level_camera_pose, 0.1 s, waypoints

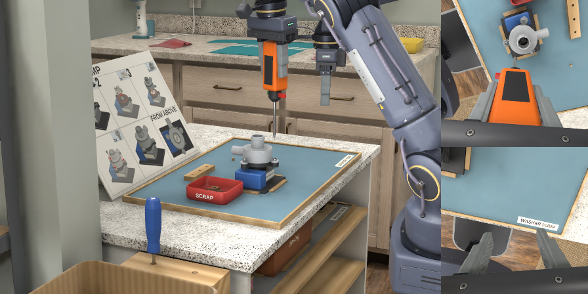R 247 365 1718, 0 100 0, 16 0 99, 56. L 116 278 1600, 7 100 6, -66 0 75, 42. Base. Camera 546, 0 27 96, 100 1 0
R562591679500600500516500599056 L529569650507600506434500575042 B500500500

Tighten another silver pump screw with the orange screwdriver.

R562591679500600499515501599056 L526569654506600507431500573032
